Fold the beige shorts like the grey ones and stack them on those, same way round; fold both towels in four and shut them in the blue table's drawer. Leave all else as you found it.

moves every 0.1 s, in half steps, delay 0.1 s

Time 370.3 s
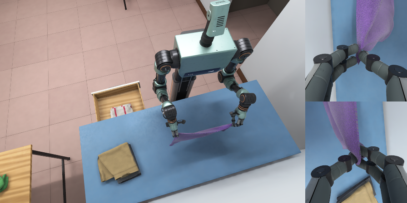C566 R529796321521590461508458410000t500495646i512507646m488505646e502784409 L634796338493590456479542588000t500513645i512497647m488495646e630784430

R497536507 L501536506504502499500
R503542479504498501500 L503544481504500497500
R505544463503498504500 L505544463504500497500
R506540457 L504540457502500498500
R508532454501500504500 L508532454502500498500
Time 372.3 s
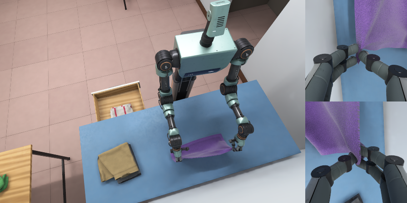C566 R535830281514592463512461409000t500495646i512507646m488505646e513780382 L641830298499592460482539590000t500513645i512497647m488495646e629780401

R508530456496500501500 L508530456
R506530457496500501500 L506530459498500498500
R506528459496500501500 L506528459497500496500
R505526463496500501500 L505526463
R504520471 L504520471496500499500
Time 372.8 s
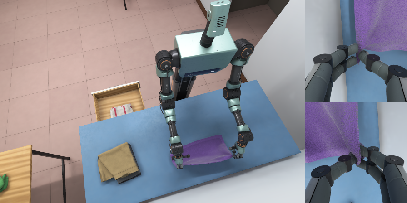C566 R537838269513591460512459410000t500495646i512507646m488505646e516775371 L643838286500591459483541590000t500513645i512497647m488495646e631775390

R503514479498500500500 L503514479
R501506492 L501508492
hold
hold
L501496504
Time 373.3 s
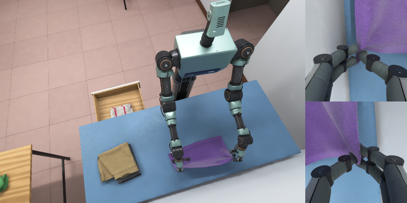C566 R538841265513590459512458410000t500495646i512507646m488505646e517772366 L644841282501590457483542589000t500513645i512497647m488495646e631772385

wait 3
R500496502
hold
R500498502 L499498504
R500500500498498500500 L499502510500498500500
R498502498498496500500 L499506518500496500500
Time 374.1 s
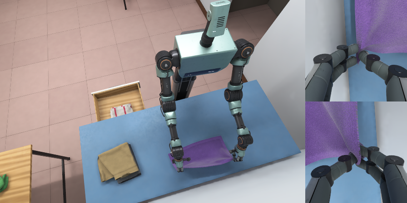C566 R537841265513590459512458410000t500495646i512507646m488505646e517772366 L644841282501590457483542589000t500513645i512497647m488495646e631772385

R495504497498494500500 L498510527498494498500
R495508497498492500500 L497512533498492498500
R496508499498492500500 L495512537498492500500
R496508501498492498500 L495510537498492500500
R496508503498492498500 L496508539498492500500
